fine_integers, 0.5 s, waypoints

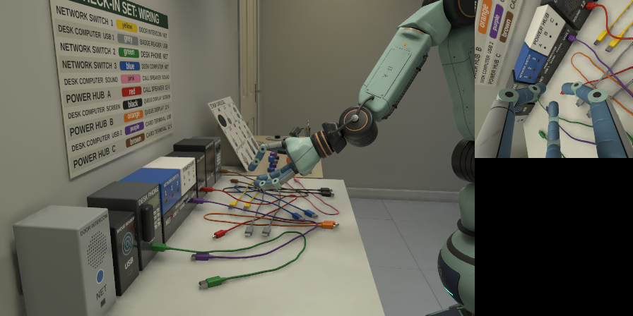R 510 133 139, 88 -2 -48, -48 0 -88, 30, tips 0 -23 147, 20 12 146, -20 11 146. Base. Camera 393 1000 381, 18 -96 -22, -98 -19 -1
50973,13255,13929,-15595,15827,-9466,3003,0,-2322,14688,1982,1164,14624,-2005,1095,14619,0,0,0

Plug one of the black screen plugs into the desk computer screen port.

50218,11431,13626,-15075,16499,-9750,3478,0,-2522,14688,2182,1264,14724,-2205,1295,14719,0,0,0
